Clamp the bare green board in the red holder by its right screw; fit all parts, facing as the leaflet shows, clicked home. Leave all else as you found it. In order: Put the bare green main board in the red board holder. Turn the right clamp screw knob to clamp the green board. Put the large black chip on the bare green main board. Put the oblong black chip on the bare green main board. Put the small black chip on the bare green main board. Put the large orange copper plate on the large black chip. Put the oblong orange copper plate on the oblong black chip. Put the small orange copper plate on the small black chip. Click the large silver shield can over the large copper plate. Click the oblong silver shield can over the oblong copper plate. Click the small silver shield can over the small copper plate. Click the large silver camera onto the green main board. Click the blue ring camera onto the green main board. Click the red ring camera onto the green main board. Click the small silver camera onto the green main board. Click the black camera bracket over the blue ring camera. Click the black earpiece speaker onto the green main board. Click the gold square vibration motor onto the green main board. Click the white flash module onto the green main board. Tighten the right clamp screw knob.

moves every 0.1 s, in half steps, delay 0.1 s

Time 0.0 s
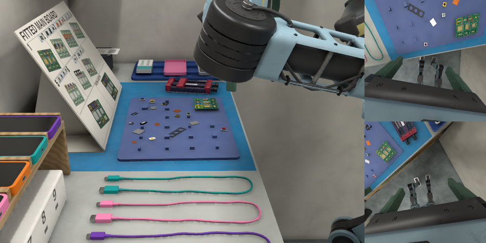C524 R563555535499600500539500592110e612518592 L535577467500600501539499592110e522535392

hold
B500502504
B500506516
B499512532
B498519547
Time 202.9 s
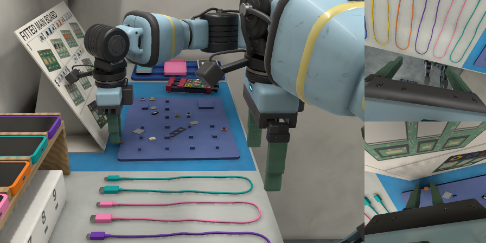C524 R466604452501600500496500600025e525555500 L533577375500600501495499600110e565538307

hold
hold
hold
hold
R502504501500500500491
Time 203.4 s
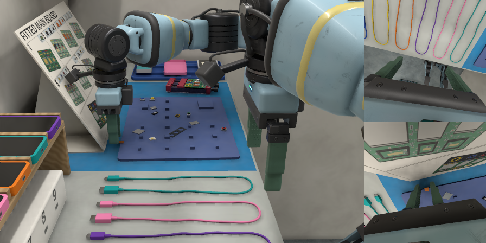C524 R465604452500600500496500600025e525555500 L533577375500600501495499600110e565538307

R500508503
R500510503
R500510500
hold
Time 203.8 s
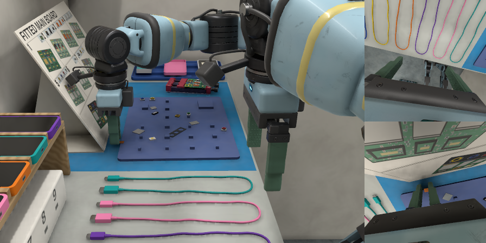C524 R465605452500600500496500600016e525556501 L533577375500600501495499600110e565538307

R500504500
R503502500
hold
hold
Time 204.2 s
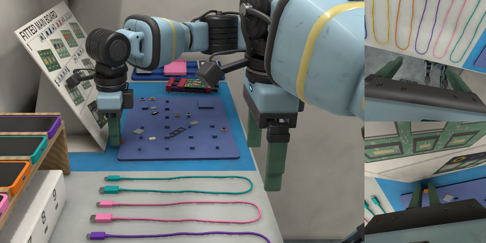C524 R466606452500600500496500600016e525556501 L533577375500600501495499600110e565538307

R502500501
hold
hold
hold
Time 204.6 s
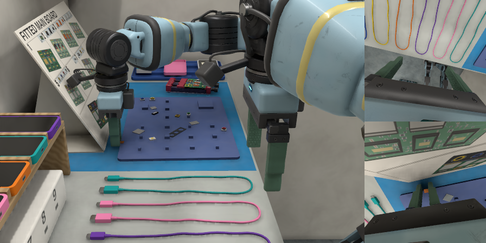C524 R466606452500600500496500600016e525556501 L533577375500600501495499600110e565538307

R503500500501500498497
hold
R501500498500500500497
hold
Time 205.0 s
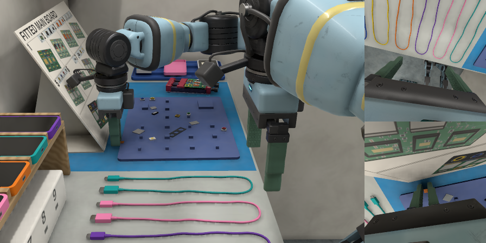C524 R466606452500600500496500600011e525556501 L533577375500600501495499600110e565538307

R501500498500500500497
hold
R500500500500500500504
R502500501
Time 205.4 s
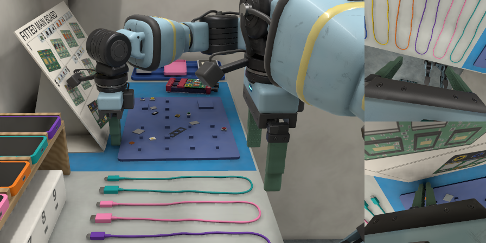C524 R466607452500600500496500600006e525556501 L533577375500600501495499600110e565538307

hold
hold
R500482500500500500504
R500464500500500500531
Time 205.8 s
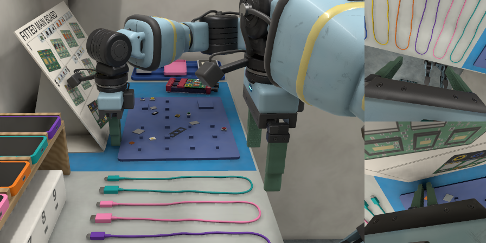C524 R466606452499600500496500600013e525556501 L533577375500600501495499600110e565538307

R500458500
R500468500
R500484500
R500494500
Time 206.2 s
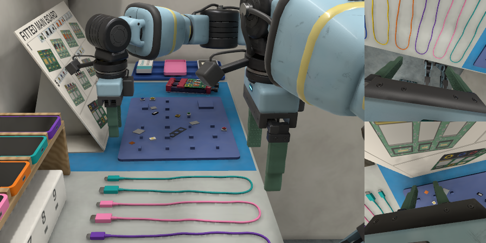C524 R466599452499600500496500600040e525553501 L533577375500600501495499600110e565538307

hold
hold
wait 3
R506492502500520503500
R512484504501542508467
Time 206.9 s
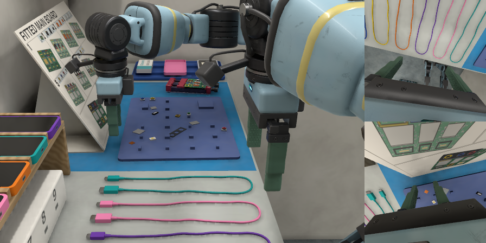C524 R466598452499600500496500600040e525553501 L533577375500600501495499600110e565538307

R518486507501562511500
R521496506503574512500e502496530
R519504505504574511500e502498520
R516510505505564509500e501502511
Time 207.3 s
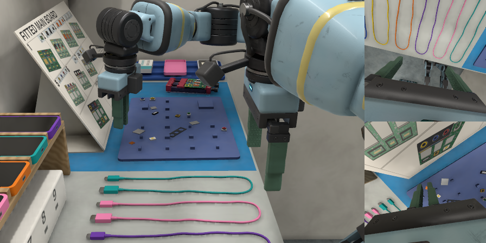C524 R469596453493600503537500593006e526552507 L533577375500600501495499600110e565538307

R513522503503542505500
R506530502503522502500
R502522501
hold
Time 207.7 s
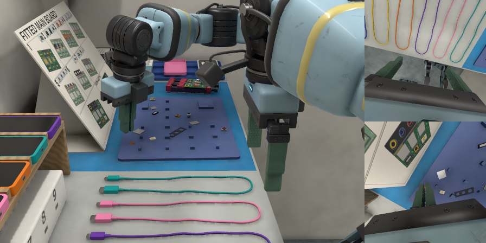C524 R472600454490599509566500575004e526554509 L533577375500600501495499600110e565538307

hold
hold
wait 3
R499512502
R496524502
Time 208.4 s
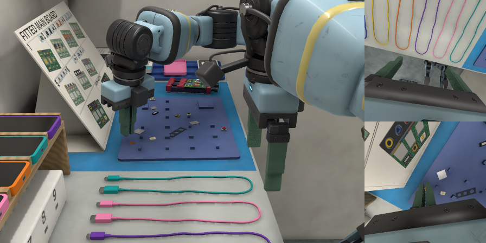C524 R472601454490599509566500575004e526554509 L533577375500600501495499600110e565538307

R498524503
R499516502
R500508500
hold
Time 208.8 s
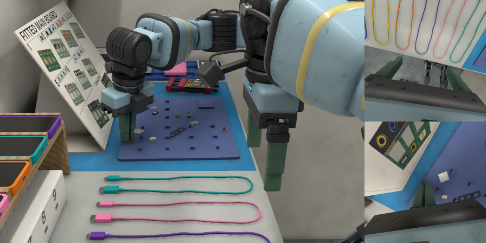C524 R471606454490599509566500575004e526557509 L533577375500600501495499600110e565538307

hold
R502502494500486500500
R505502491498472499500
R509502489498466499500
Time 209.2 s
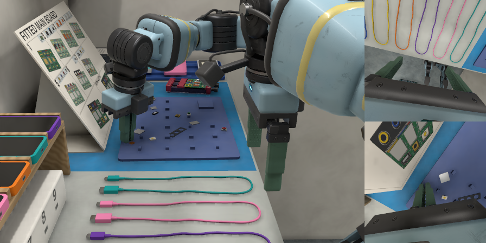C524 R472606454489599508561500579004e526557509 L533577375500600501495499600110e565538307

R510502487500466500500
R509502489500464500500
R509502492498462499500e499496507
R509502492498464499500
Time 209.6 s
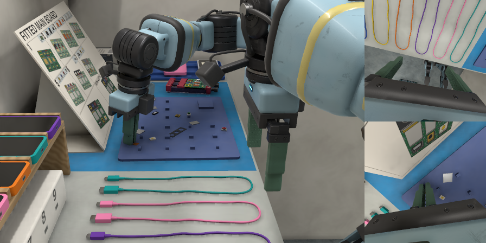C524 R473606451487599505538500592004e526557510 L533577375500600501495499600110e565538307

R511502493500470500500
R512502494500484500500
R512502497
R514502498501510498500
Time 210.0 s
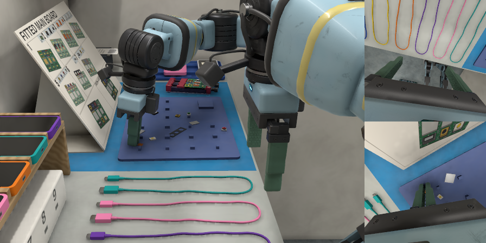C524 R476606450487599502521501598004e527557512 L533577375500600501495499600110e565538307

R513502500501520498500
R513502500500530500500
R513502500500538500500
R513502500500542500500
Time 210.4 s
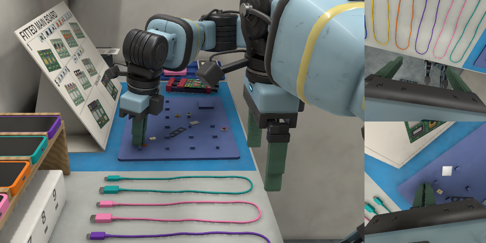C524 R478606450487599504534500594004e527557512 L533577375500600501495499600110e565538307

R514502498500542500500e498496493
R514502498500540500500
R512502497500540500500
R511502496500542500500
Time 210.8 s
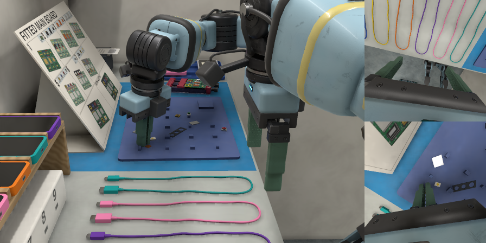C524 R481606450489599508561500580004e527557512 L533577375500600501495499600110e565538307

R512502494500542500500
R512502492500540500500
R512502492500540500500
R511502493500542500500
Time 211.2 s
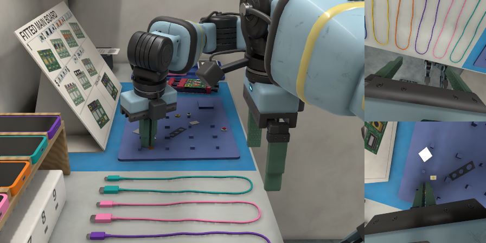C524 R484606448493599511584500554004e526558510 L533577375500600501495499600110e565538307

R509502492500542500500e499498489
R509502489500540500500
R510502487500540500500
R509502489500540500500
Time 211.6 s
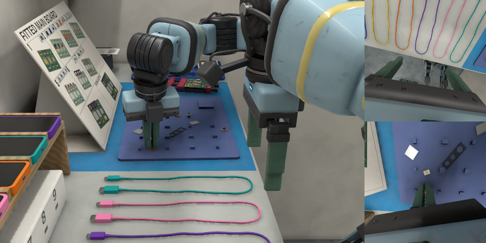C524 R486606447496599512597500526004e526558507 L533577375500600501495499600110e565538307

R506502489500536500500
R504502488500522500500
R501502486500508500500
R500502487
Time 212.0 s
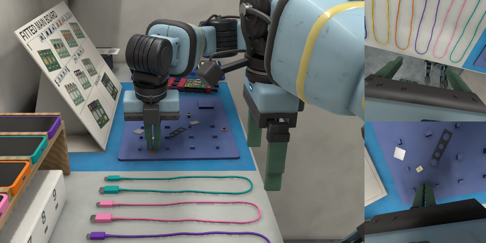C524 R487606444499599513600500505004e526559504 L533577376500600501495499600110e565538307

R500502487503500500500
R499502489
R499502492504498501500
R500502497
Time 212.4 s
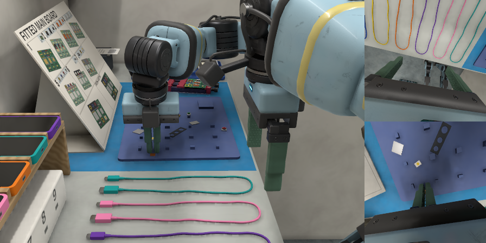C524 R487606442499599514600500504004e526559501 L533577375500600501495499600110e565538307

hold
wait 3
R499502494
R499502492501500498500
R500502487
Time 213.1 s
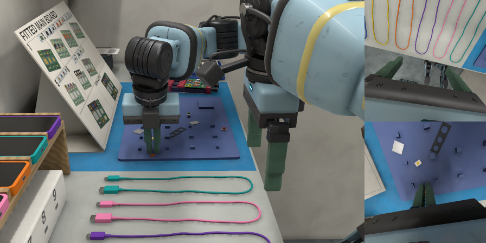C524 R487606441499599516600500504004e526559500 L533577375500600501495499600110e565538307

R502502488503500500500
R500502490
R500502490
R499502494
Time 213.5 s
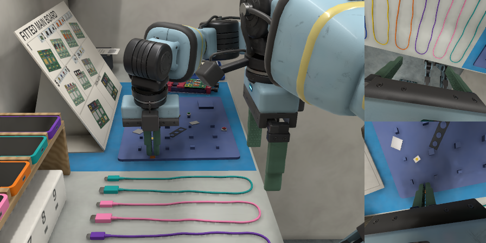C524 R488606439499599517600500504004e526559496 L533577375500600501495499600110e565538307

hold
R499498502
R500494500
R500490487490500500500
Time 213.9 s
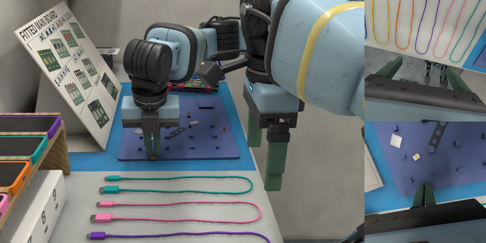C524 R488606438499599517600500504004e526559496 L533577375500600501495499600110e565538307

R501490473480500499521
R501496467477500500500e501506511
R501500470480500499500e501504508
R499500482487500500500
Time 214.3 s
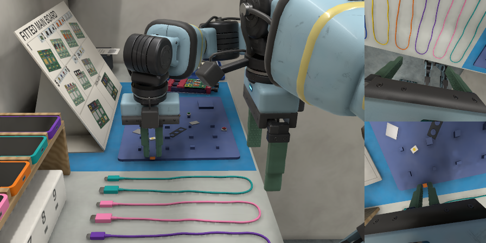C524 R488604433500600506600500504021e526559497 L533577375500600501495499600110e565538307

R501500493
hold
hold
hold
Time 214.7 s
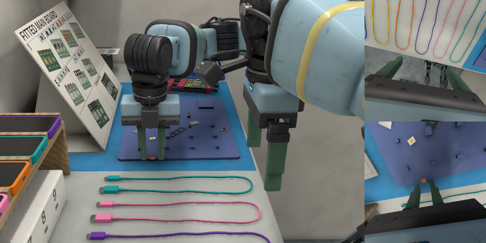C524 R488604431500600500600500504025e526560498 L533577375500600501495499600110e565538307

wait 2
R500504500500500500491
R498510499
R497512500
R500510500
hold
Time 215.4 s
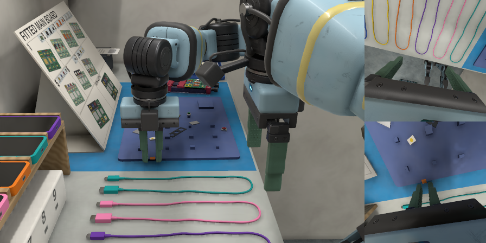C524 R488606431500600500600500504016e526561497 L533577375500600501495499600110e565538307

R500504500
R499502502
R500502503
R500500503
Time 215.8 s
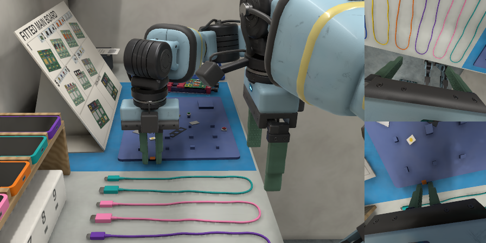C524 R488606431500600500600500504016e526561498 L533577375500600501495499600110e565538307

hold
hold
R500500500500500500497
hold
R500500500500500500497
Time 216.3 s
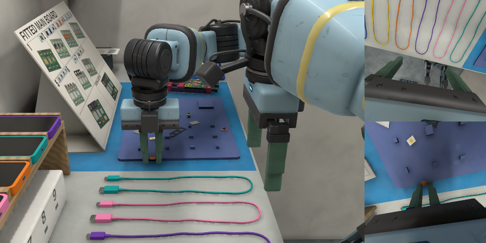C524 R488607431500600500600500504013e526561498 L533577375500600501495499600110e565538307

hold
R500500500500500500497
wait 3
R500498500
R500494500
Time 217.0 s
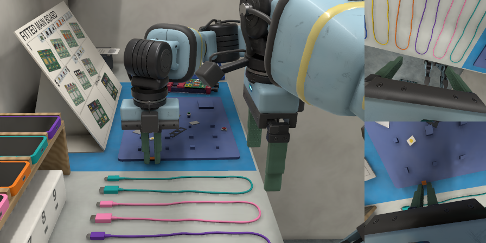C524 R488606431500600500600500504010e526561498 L533577375500600501495499600110e565538307

R500486500
R500480500
R500486500
hold
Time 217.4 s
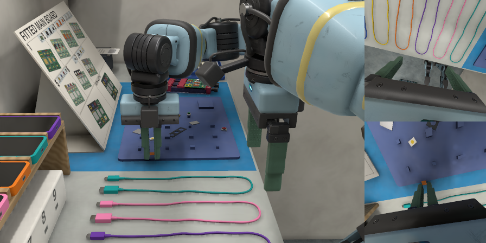C524 R488603431500600500600500504010e526560498 L533577375500600501495499600110e565538307

hold
R504480521
R509462546
R517466578500504500500
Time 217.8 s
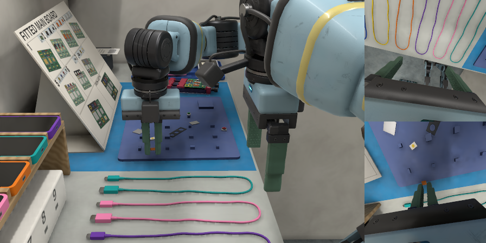C524 R488600434500600500600500505010e526559499 L533577375500600501495499600110e565538307

R524484601501506498500e513500600
R525496612500506497500e523504613
R526500615498508499500e529504611
R527502614501508498500
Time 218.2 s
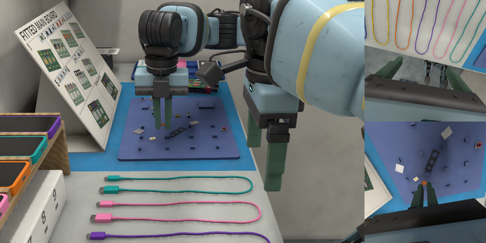C524 R492597453499600500600501501010e528559519 L533577375500600501495499600110e565538307

R527500614501508498500
R527500614501508498500
R527500614501508498500
R526500615501506498500
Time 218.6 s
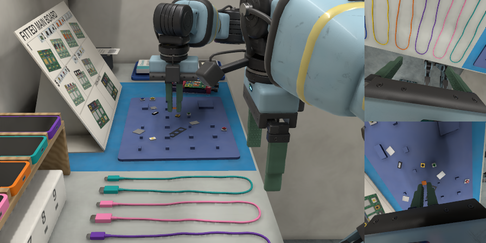C524 R499597480500600500600500494010e537560541 L533577375500600501495499600110e565538307

R525500612498506499500e569492583
R525500612498508499500
R527500614500508500500
R527500614501508498500
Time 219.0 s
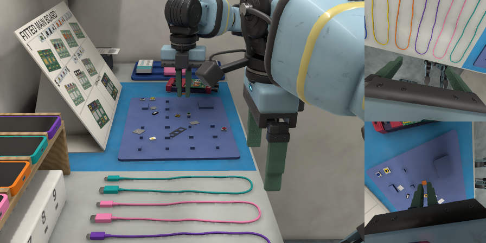C524 R504597505500600499599500489010e552559560 L533577375500600501495499600110e565538307

R525500612501508498500
R525500610501506498500
R524500604500506500500
R520500593500506500500
